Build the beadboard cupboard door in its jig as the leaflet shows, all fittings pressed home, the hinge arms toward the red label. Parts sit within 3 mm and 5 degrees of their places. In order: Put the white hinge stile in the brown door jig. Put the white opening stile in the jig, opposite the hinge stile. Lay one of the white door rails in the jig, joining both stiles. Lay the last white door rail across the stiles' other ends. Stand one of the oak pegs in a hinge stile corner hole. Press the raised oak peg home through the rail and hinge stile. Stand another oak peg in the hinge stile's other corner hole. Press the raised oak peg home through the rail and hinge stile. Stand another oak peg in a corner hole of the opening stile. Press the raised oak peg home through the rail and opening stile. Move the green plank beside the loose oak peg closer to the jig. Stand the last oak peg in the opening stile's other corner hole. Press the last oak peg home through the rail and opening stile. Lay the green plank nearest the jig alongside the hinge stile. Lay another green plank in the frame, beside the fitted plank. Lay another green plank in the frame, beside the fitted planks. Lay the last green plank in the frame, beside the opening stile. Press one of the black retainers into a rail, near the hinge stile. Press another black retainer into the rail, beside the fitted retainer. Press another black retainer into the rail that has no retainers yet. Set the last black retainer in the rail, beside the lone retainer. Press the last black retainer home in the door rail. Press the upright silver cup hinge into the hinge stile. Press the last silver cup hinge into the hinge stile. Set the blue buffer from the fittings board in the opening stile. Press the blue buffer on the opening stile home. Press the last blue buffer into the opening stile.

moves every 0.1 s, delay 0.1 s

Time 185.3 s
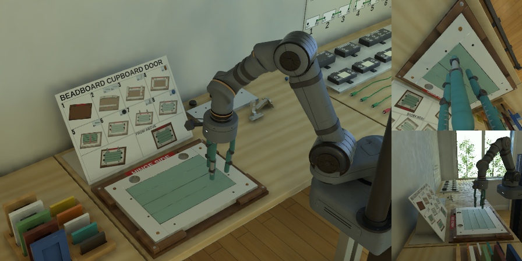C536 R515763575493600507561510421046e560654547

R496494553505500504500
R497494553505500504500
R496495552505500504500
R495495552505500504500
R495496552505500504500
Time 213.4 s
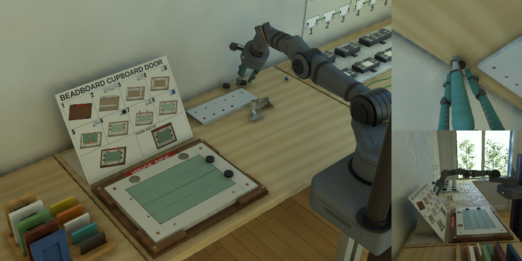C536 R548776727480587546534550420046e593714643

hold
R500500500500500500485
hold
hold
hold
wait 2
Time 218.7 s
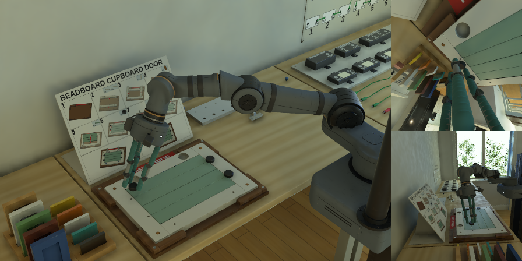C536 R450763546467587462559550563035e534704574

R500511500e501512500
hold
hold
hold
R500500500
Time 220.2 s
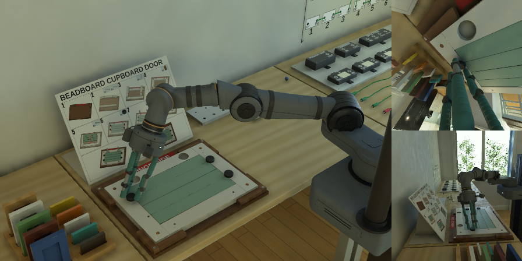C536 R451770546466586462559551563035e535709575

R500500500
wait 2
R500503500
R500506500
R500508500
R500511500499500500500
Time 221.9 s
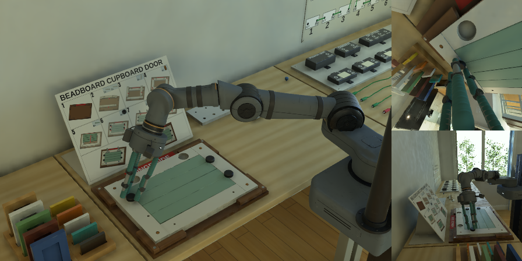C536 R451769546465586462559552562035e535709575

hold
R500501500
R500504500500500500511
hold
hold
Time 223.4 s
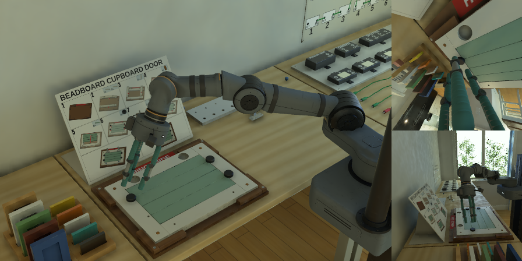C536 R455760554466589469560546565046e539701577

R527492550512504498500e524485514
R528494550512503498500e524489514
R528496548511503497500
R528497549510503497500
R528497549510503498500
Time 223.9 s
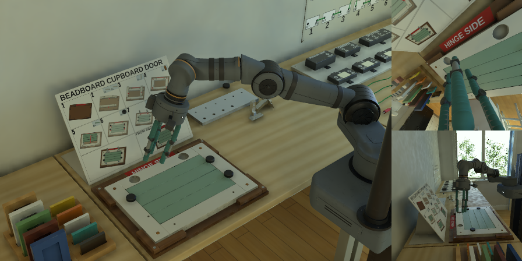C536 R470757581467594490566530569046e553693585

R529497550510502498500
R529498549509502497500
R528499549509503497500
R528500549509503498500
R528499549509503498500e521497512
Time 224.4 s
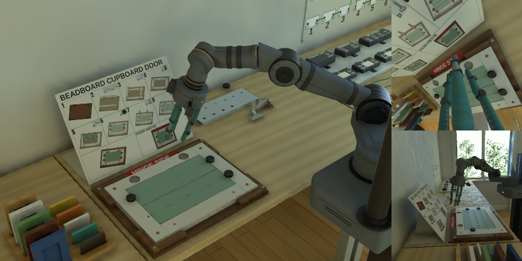C536 R486756608470595508570516570046e566688592

R528499549509502498500e519498513
R526500549509502498500e518497511
R527501550509503498500e516498512
R527502549508503498500e515500513
R526502550508503498500e516501513
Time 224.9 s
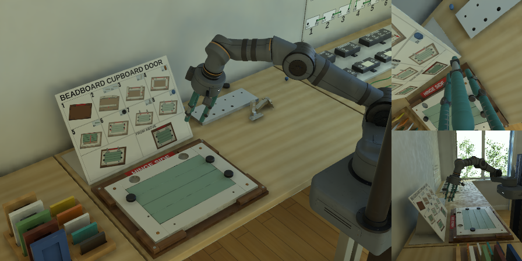C536 R502756635474593525573502568046e577687599

R525503550509502498500e515503512
R525503550509502498500e513504513
R524503551509503499500e511505514
R523504551509503499500e511508513
R523505551509503498500
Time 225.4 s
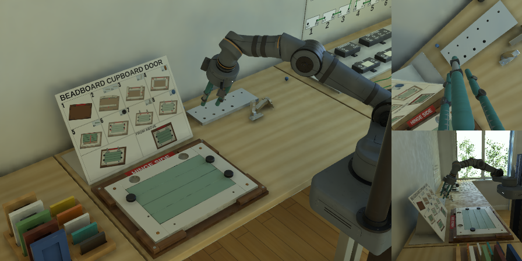C536 R516758662479589541576489564046e584690606

R522506552509503498500
R519507552510503499500
R518508552510503499500
R517508552510503499500
R515510553511503498500
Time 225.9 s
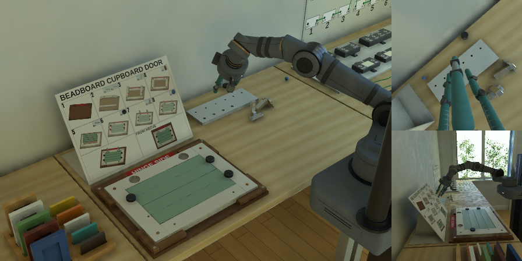C536 R528762694485580558579475555046e587697616

R512512553511503498500
R508513548510502499500
R506513542509502499500e495528516
R502513530506501499500
R499514517503501500500
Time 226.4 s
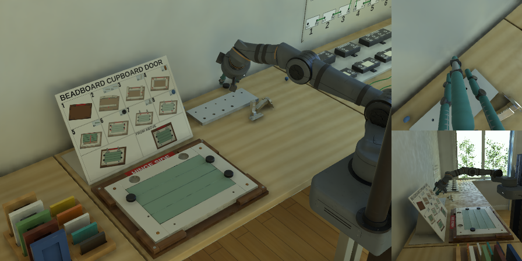C536 R532769715490572568580465549046e584710626

R498508507
hold
R499499500
hold
R499502500
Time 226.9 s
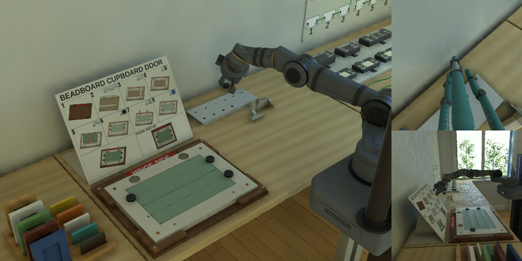C536 R532771717490571569581465548046e583712627

R498506503
R498510507
R498512508
R499510507501500500500
R500506504
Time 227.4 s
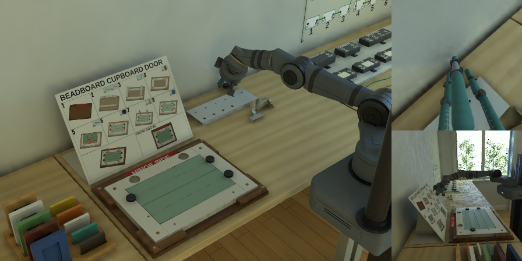C536 R531776720490571570581465548046e581715629

hold
hold
R500499500500500500485
hold
hold
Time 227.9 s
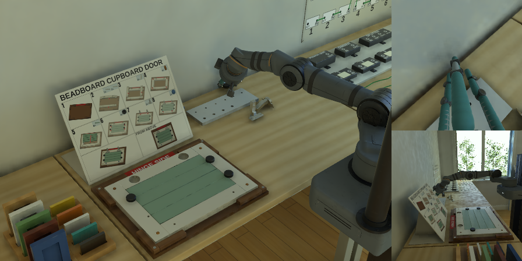C536 R531776720490571570581465547039e581716629

hold
hold
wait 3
R500490499
R499481495499498500500
R498480482497494497500
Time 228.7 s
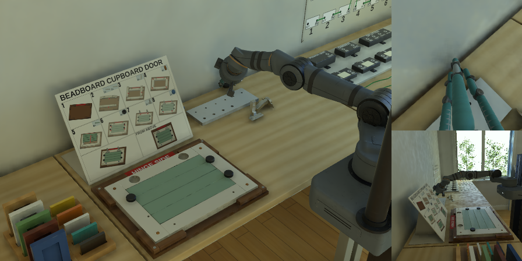C536 R531774720490571570580465548035e582713629

R497484469495490495500
R496488459494487494500
R495490453492485493500
R493492450492484493500
R491493449492484493500
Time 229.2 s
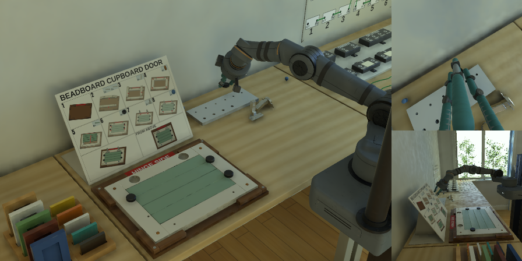C536 R528765697481579558561463570035e588698619

R489494447492484494500e505477482
R488494446492484494500e502480483
R486495446493483495500e502481482
R485496446494483496500e501483483
R484497446494484496500e499487483
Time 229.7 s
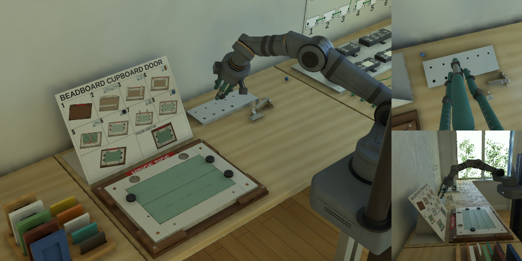C536 R521762672474586543536467587035e590687609

R483496446494484497500
R483498446494483497500
R482498446495484498500
R481499446495484498500
R481499447495484499500
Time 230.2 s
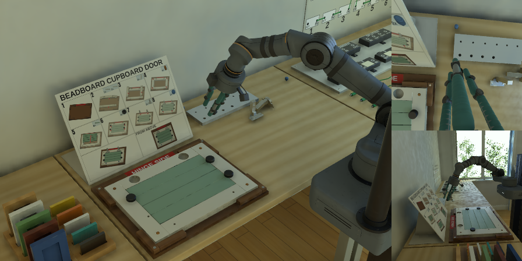C536 R512760643467591526507475596035e588681600

R481499448495484500500
R481500448496484500500
R480499447496484500500e491503486
R480500448496484501500e491504487
R480500448496483502500
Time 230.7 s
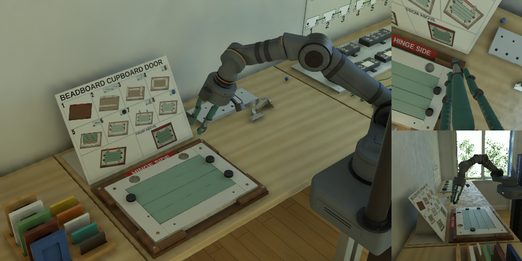C536 R501760614463592509477482596035e583680592

R480501449496483502500
R479501449497484503500
R479501449497484503500
R479500448496483504500
R479500449496483505500
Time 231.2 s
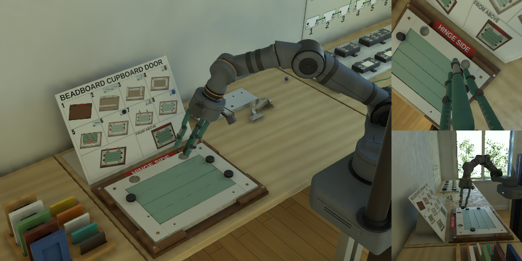C536 R489760586459591491449485585035e576681586

R480501450497483505500e487513488
R480501450497483506500
R480501450496483507500
R480501453496484507500
R482501456497484508500
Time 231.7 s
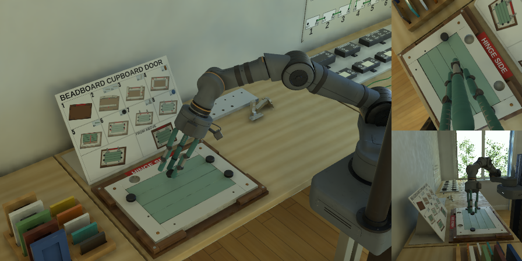C536 R476761556455584470425483563035e567688579

R483501457497484508500
R484501459497484509500
R485501462497484510500
R486502465497485510500
R488503468497487509500
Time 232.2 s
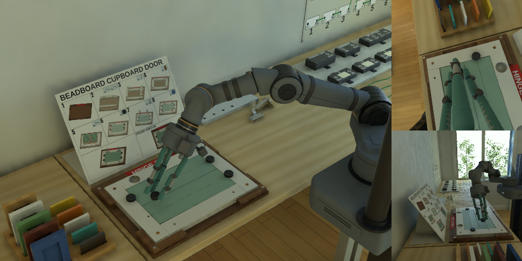C536 R468761536454576454413473541035e559697575

R493510480498491506500
R497516493499496503500
R499511500
R500504501
hold
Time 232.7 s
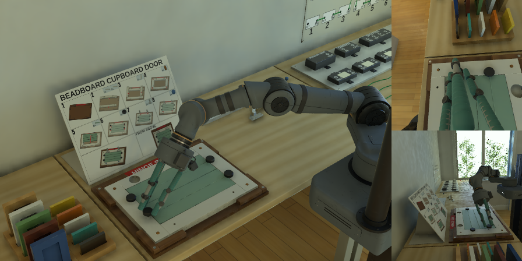C536 R465766529454571447411467532035e557703574

hold
R501502501499500501500
R501503501499499502500
R501504501499499501500
R500505500
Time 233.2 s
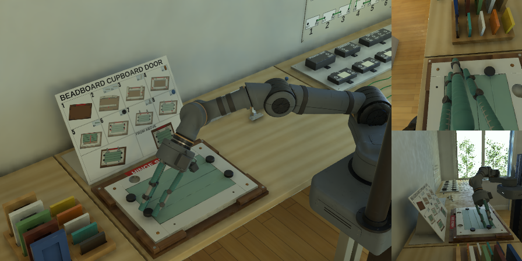C536 R465767529453570446412466532035e557705574

R500506500
R500505500
R500503500
hold
hold
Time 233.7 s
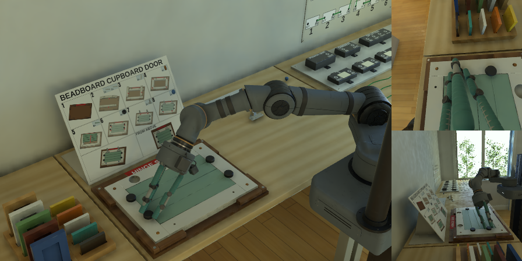C536 R465770529454570446411466532035e557706574

R500500500500500500511
hold
hold
hold
R500500501501500500500
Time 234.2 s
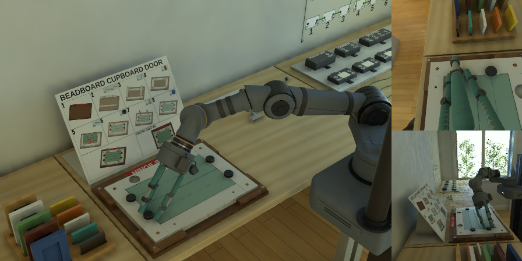C536 R465769529454570446411466532046e557706574

R500497500503499498500
R500494499506499495500
R500495499510498492500
R500499499514497491500
R499501499515497490500
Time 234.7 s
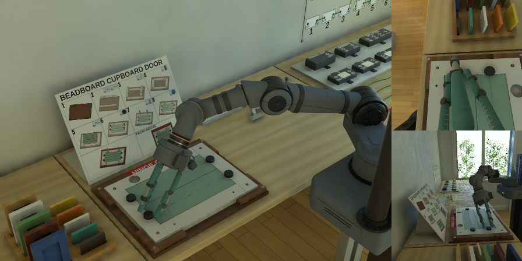C536 R466768529461579453408470526046e550698570

R499501500515497489500
R499501500516497490500
R500501500516497490500
R500500499516497490500
R500500500516497490500
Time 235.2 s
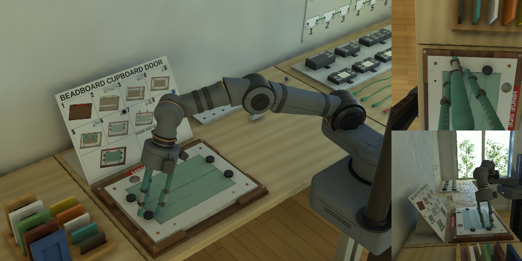C536 R466768529481595475402484513046e535693558

R500501500515497490500
R500501500514498490500
R500500499512498492500
R501500499509498495500
hold
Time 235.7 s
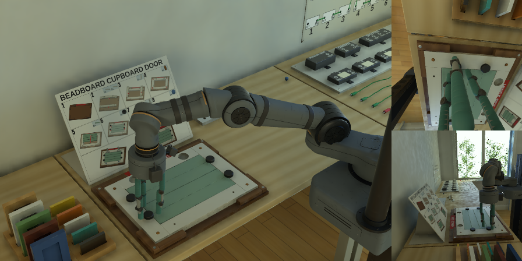C536 R465768528499600497400499506046e524694542

hold
hold
R500500499500500500493
hold
hold
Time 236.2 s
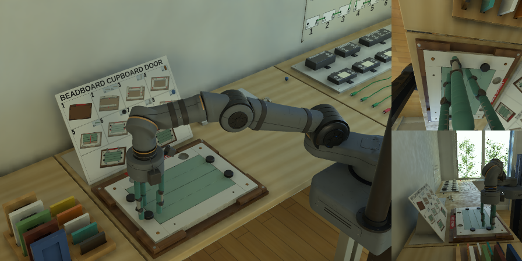C536 R466768528499600500400499505042e524694541

hold
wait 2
R500504500
R499508500
R499509500500499499500
R499507500
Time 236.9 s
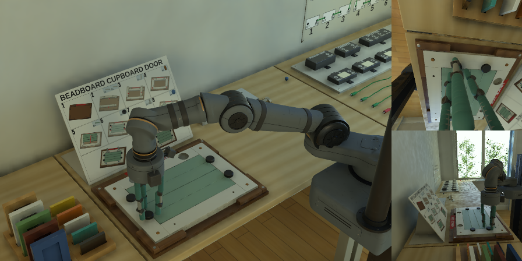C536 R466771529500600500400500505039e523696541

R500504500
hold
hold
hold
R500500499500500500481
hold
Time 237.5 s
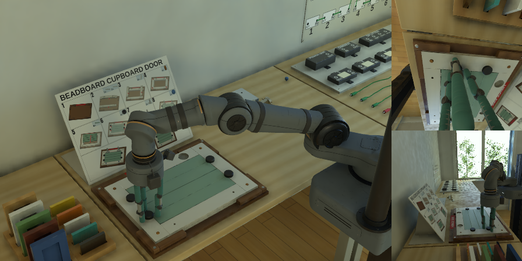C536 R466772529500600500400500505039e523696541

R500500500
hold
hold
hold
hold
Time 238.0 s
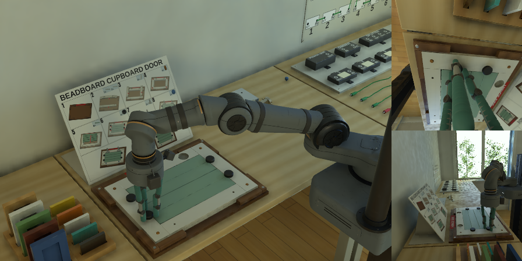C536 R466772528500600500400500505029e523696541

hold
R500503500
R500506500
R500509500500501500500
R500512500
hold
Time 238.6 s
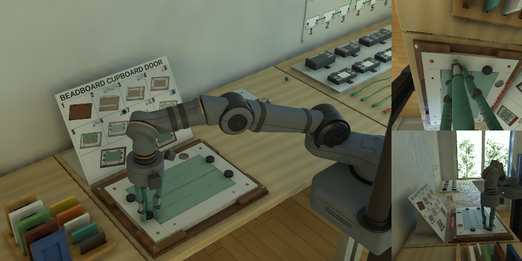C536 R466772528499600500400499506029e523696542

R500512500
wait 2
R500507500
R500503500e499503500
R500499500e501503501
R500496500
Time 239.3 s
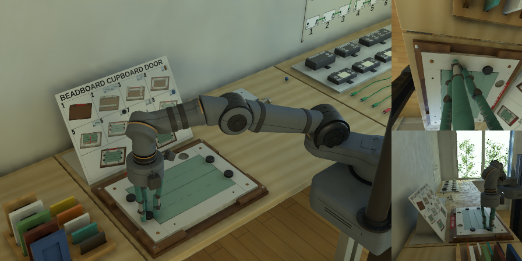C536 R466772528500600500400500506029e523697542

R500495500
hold
hold
hold
R500502500
R500504500501500500511
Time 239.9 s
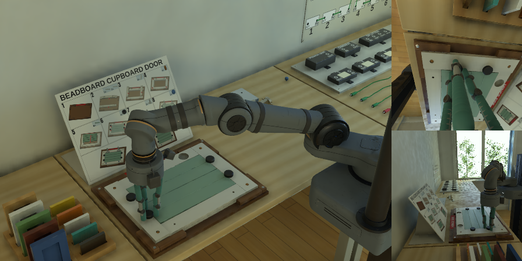C536 R466772528500600499400500506029e523697542

R500503500
hold
hold
R500499500
R500490500
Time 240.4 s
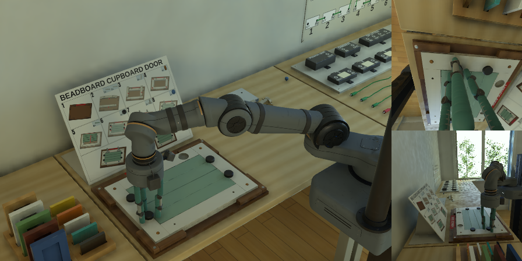C536 R466772528500600500400500506040e523697541

R501481501499500500489
R504480507499501500500
R509483516500502499500
R517488529500503499500
R524493538500503500500
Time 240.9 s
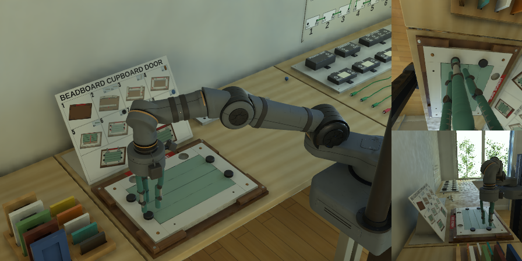C536 R470763535501600500400501508029e527689547

R527496545500503500500
R527496546500503499500
R527497544499503499500
R527497544499503499500
R528497546500503499500e524489531
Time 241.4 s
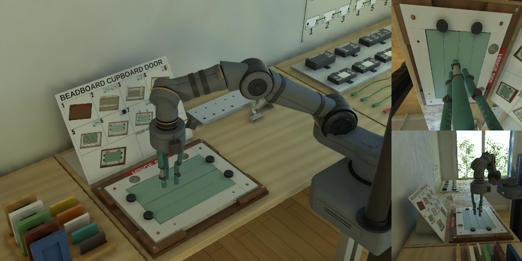C536 R483761557500600499401500513029e542679566

R527497545500503499500e525491530
R527498544500503499500
R527497545500503499500
R527498545500503499500
R526498545
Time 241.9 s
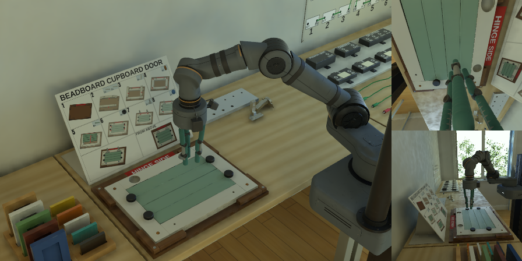C536 R499760582500600499402500519029e557673582

R526498545500502500500
R527498546500503499500
R527498546500503499500
R527498546500503500500
R527498545501502500500
